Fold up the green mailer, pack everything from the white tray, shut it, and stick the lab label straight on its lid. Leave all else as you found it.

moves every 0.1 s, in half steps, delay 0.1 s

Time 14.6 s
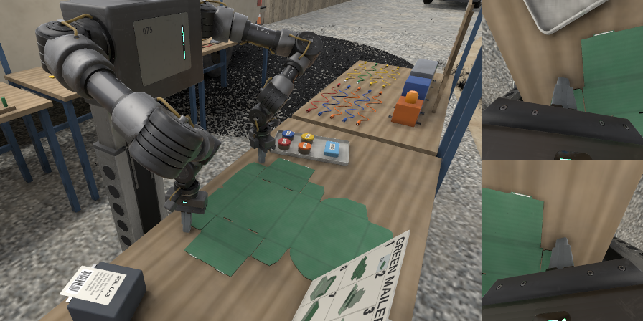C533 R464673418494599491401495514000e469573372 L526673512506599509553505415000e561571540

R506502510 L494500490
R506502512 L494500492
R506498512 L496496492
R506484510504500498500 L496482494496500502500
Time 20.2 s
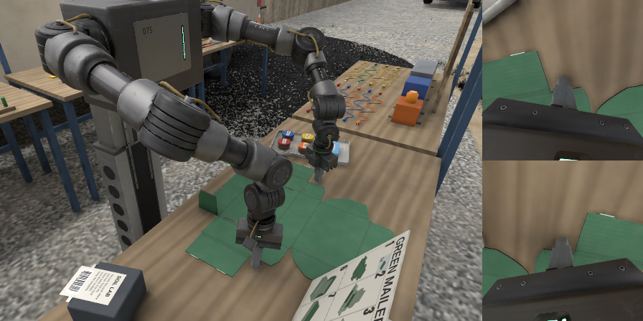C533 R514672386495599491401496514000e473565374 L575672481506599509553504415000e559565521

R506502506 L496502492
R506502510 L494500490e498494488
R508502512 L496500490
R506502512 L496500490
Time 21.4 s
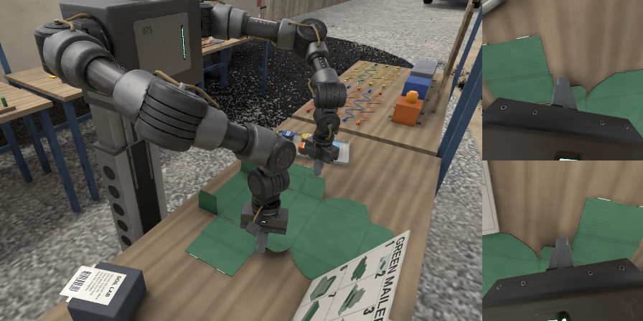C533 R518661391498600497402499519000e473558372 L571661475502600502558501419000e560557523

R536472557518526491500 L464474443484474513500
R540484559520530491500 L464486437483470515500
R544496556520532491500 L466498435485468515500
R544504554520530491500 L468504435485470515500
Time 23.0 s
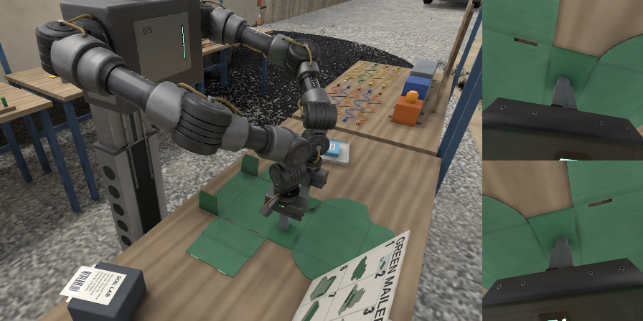C533 R537670418507599510416500554000e483572390 L555670447494599489584500446000e552570507

R483460481498494502500 L511462520502506498500
R471436461496486502500e484442451 L524440541504512496500
R460428451494478502514 L530434559504516496514
R454430456490470502507 L539442583508518494507e530442565
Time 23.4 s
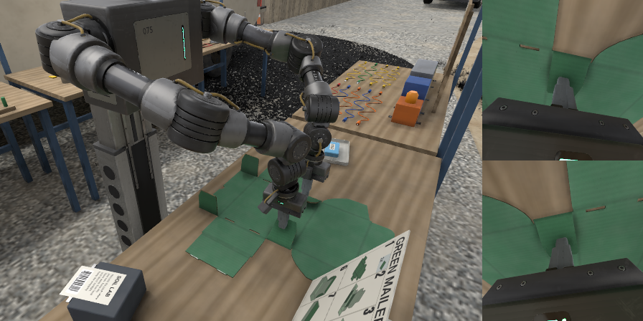C533 R534664414506599509414500550000e481567385 L557664450494599491582499443000e555566510

R455442474490464504513 L533460593508514494528e528452565
R462456493490460506500 L507482592510500496500
R468466507492460506522 L473496579510486496537
R477478521494460504500 L438504568508480498500
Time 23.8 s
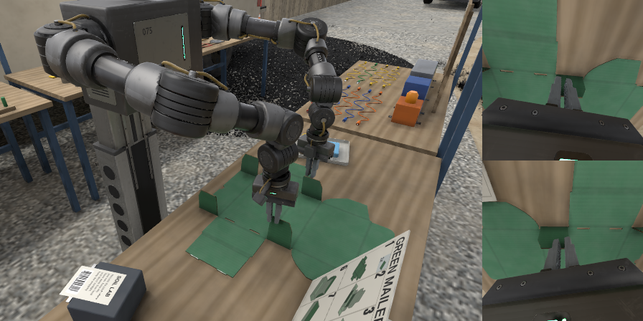C533 R525652408502600503405501530013e478555377 L563655467498600496577499437016e561557523

R479490531496458502517 L418508565506480498528
R484498543496458500500 L404510562504484500500
R488504550498458500519 L400512556502490500511e501518522
R492508556500458500500 L396512554e498516510
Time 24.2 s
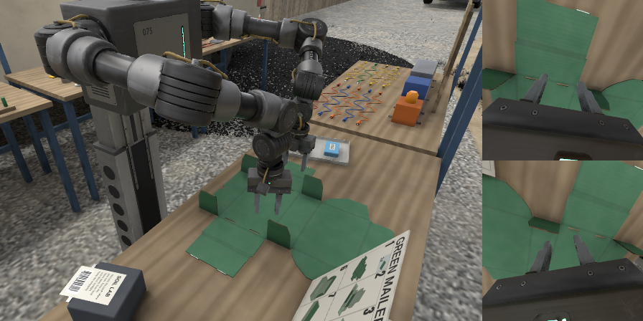C533 R521649414500600500400500502043e480552380 L549657480500600500585500447058e562559532

R494510556500458500519 L398512554500496500510
R492510556500458500500 L398512552500496500500
R492508554500460500517 L404512548500496502505
R492510554500460500500 L417510539
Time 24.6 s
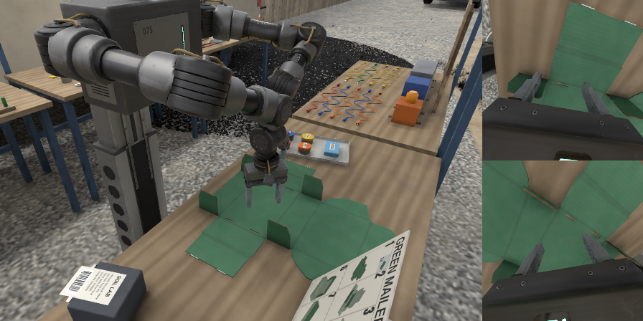C533 R520651425500600500403500474077e484552386 L529659490501600500587499450079e562563534

R494514552500458500511e524502541 L437508532502498502500
R496518548500458500500e519504539 L467504517
R498522544500458500504e520506541 L486502507
R497530540500458500500 L498500500500500500500
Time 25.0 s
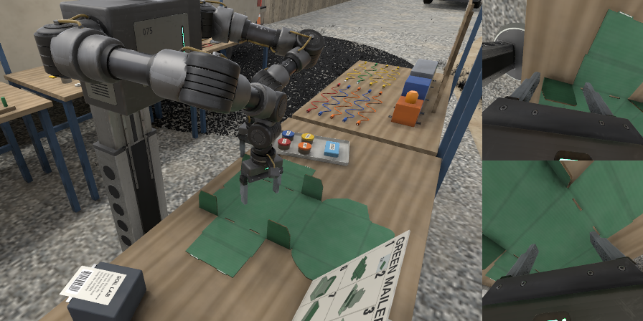C533 R519654435500600500414500449101e488552393 L516661497500600500587500451084e561568531

R499538536500458500500
R501544530500460500500
R505548526500462500500
R505550520500468500500e505542526
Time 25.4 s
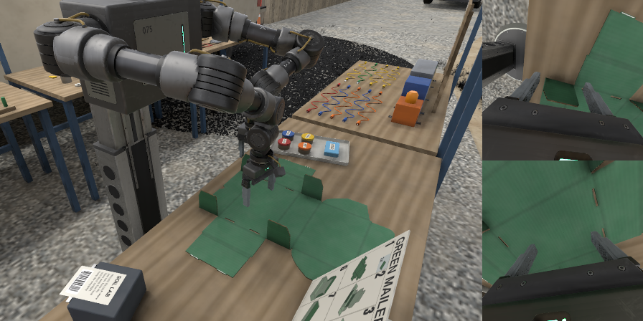C533 R519662442500600499434499425105e491557403 L516661497500600500587500451084e560568531

R503552514502476500500e499548514
R500542508502486500500e494544504
R500532502
R500524500
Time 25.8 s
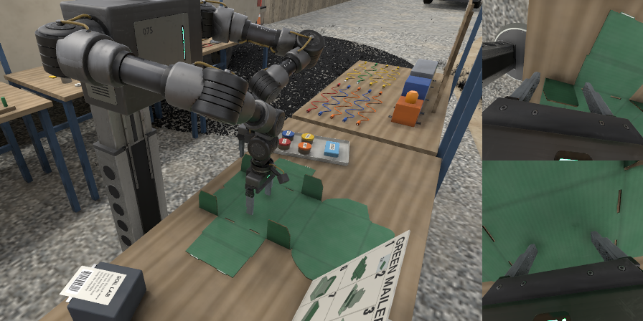C533 R519670445499600500446500416105e491564405 L516660497500600500587500451084e560568531

R500520500e496524502
R502516498e496524500
R504516498500496500500e494524498
R506518496500494500500
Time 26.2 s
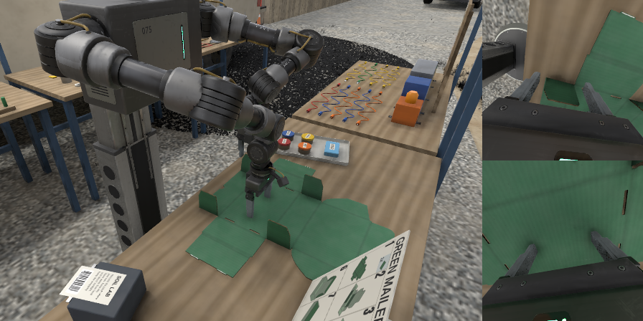C533 R519672445500600500446500416105e490568405 L516660497500600500587500451084e560568531

R508520494500492500500
R508520494500492500500
R508522492500492500500
R508522494
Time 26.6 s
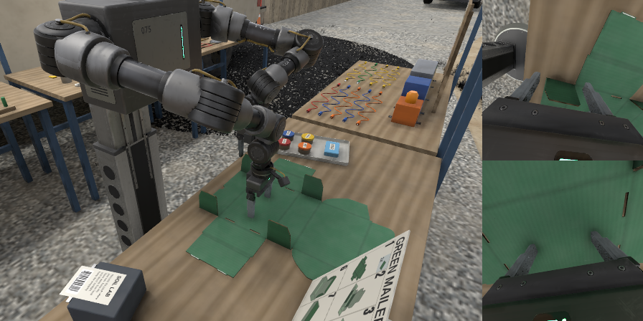C533 R520672445500600500449500414105e490569405 L515660497500600500587500451084e560568531

R508522494
hold
hold
hold
hold
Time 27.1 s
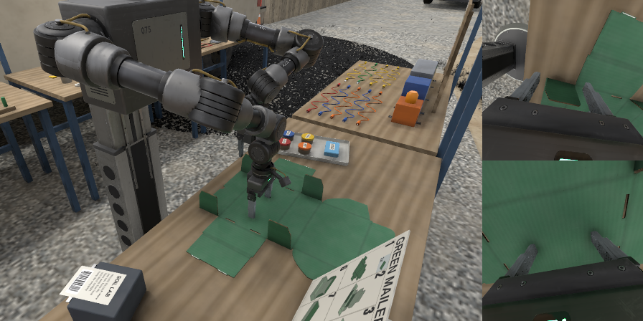C533 R520672445500600500450500413105e490568405 L515660497500600500587500451084e560568531

L508502496
hold
hold
L506502498
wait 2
R504516498500500498500 L508502500
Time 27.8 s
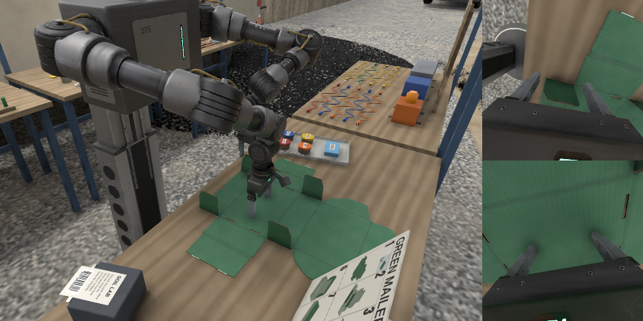C533 R520672445500600500450500413105e490569405 L516660497500600500587500451084e560568531

R504510502500502498500 L510502504500504500500
R506510506500502500500 L514502507500506500500
R506510510 L512502510500506500500
R506510512 L512500510500506500500
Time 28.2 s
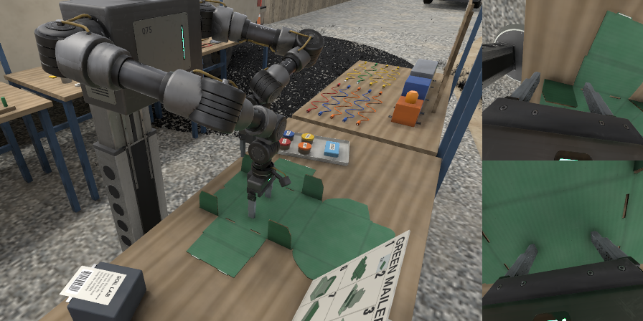C533 R521672445500600500449500414105e490568405 L517661497500600500586500449084e561568532

R504512510 L510500508
R504516506 L508500504500504500500
R500522502 L504502502
R500524502
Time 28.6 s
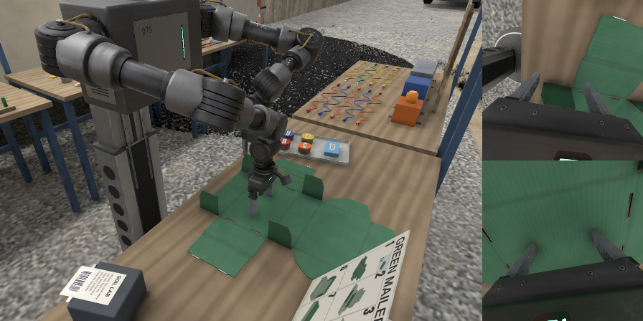C533 R521672446500600500449500414105e491569406 L519660499500600500585499447084e561567535

hold
hold
L495504482
L487504466
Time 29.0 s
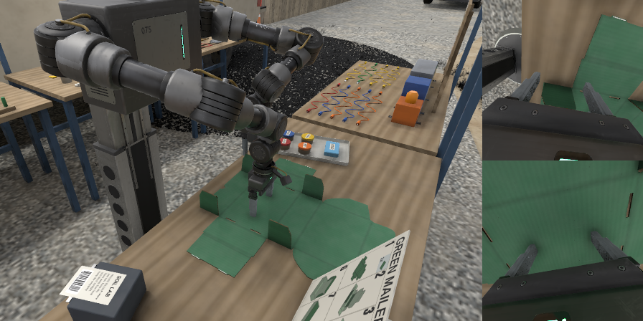C533 R521672446500600500449500414105e491569406 L519661499501600500584499446084e561567535

L480504457
L482504459e490500446
L499498466
L517490475
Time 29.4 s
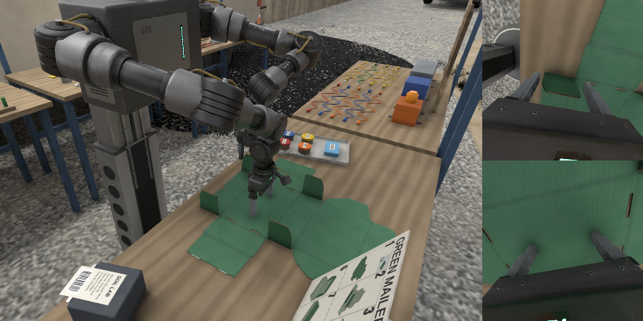C533 R521672446500600500449500414105e491569407 L515661491501600500584499446084e559568525

L529480481
L533474481
L541470476
L547472470
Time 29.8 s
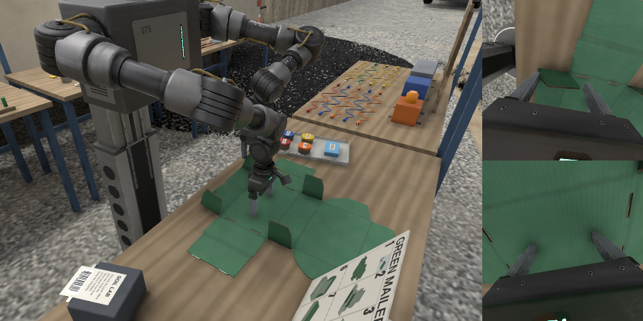C533 R521672446500600500449500414105e491569407 L518657488500600500584500446085e560564525

L553478466
L557484464
L559492464
L561502464
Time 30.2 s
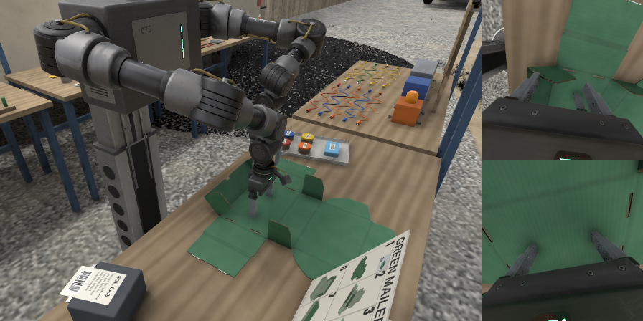C533 R521672446500600500449500414105e491569407 L527652482499600501584501446085e561559526

L559510466
L557518466e498500490
L551520468
L545520472
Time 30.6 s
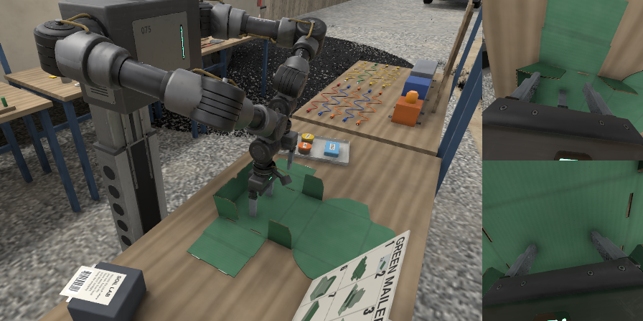C533 R521672446500600500449500414105e491569407 L536653476500600501584501446084e561557525

L531520483
L516522493
hold
R500520502
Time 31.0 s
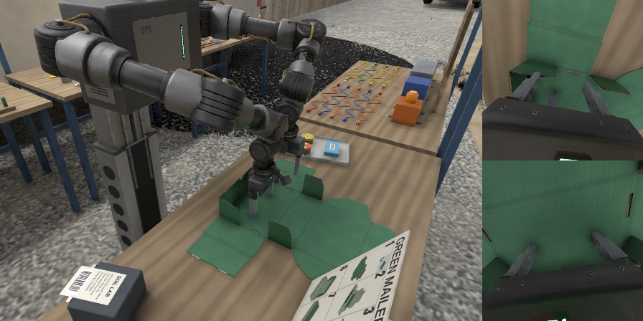C533 R521672446500600500449500414105e491569407 L541655473500600500584500446083e560558523

R500502502
R498478502
R488442506500502500500
R476410511
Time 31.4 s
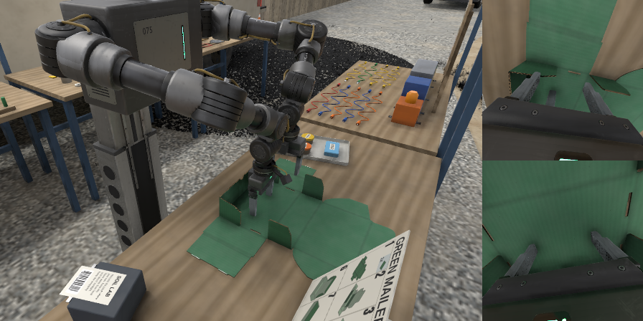C533 R521670446500600500449500414105e491568406 L541655473499600501584501446084e560558523

R463400515500504500500
R451404522500504500500
R435430532500504502500
R424458543e504472506
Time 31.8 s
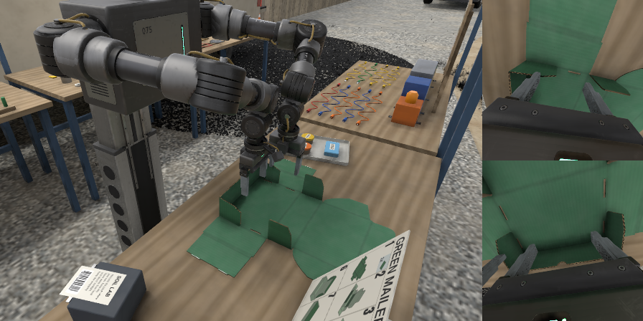C533 R513652450501600500447501415105e491557401 L541655473499600500584501446084e560558523

R435496536500502502500
R461522523
R482530511
R496524502
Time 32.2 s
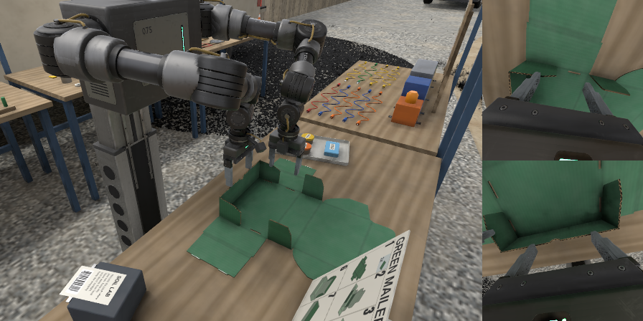C533 R503651456500600500446500416105e491555402 L541655473500600500584501446083e560559523

R500516500
R500514500
R500516502 L498504502
R500522500 L500494504
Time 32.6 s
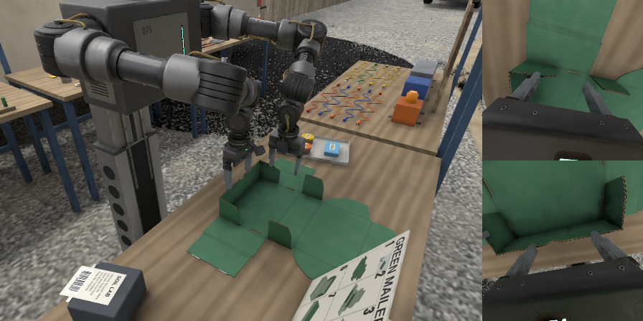C533 R502653456500600500446500416105e491557403 L541655473500600500584500446083e560558523

L504484504
L512476508
L539480517
L567490526
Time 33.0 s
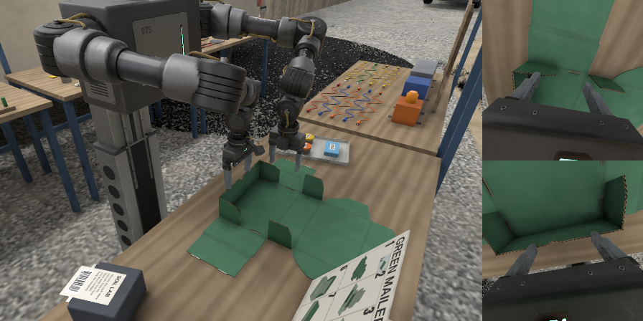C533 R502653456500600500446500416105e491558403 L542651474501600500584499446084e561557524

L586512511
L591528485
L589540459e491516460
L582542447e486520440
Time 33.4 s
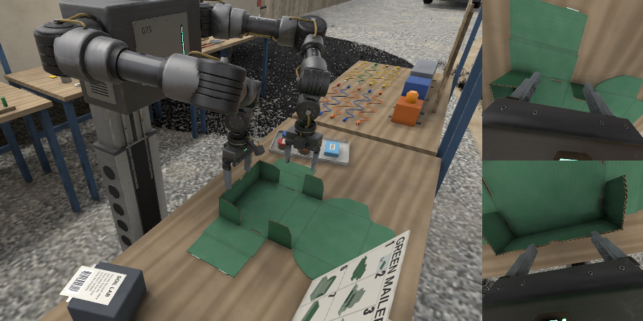C533 R502653456500600500446500416105e491558403 L558654475500600500584500446084e562556529

L566536452e484520443
R502522500 L549528462e484516457
L527516479
L512510490
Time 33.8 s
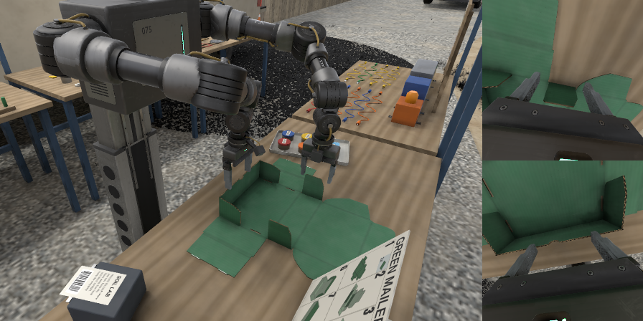C533 R502653456500600500446500416105e491558403 L569660466500600500584500446084e559560519

hold
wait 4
L502504500
hold
hold
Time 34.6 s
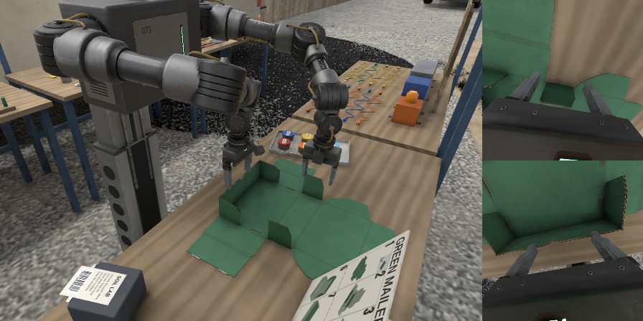C533 R502653456500600500446500416105e491558403 L570660466501600500584499446084e558560517

L491504484
L481506469
L471506465
L471502475
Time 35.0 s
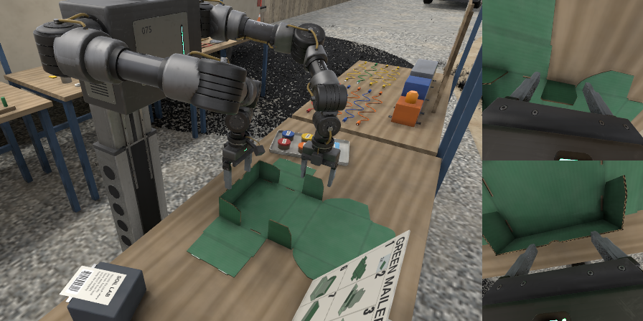C533 R502653456500600500446500416105e491558403 L567661463501600500584499446084e558561515

L472490493
L474478507
L471472519
L463470523
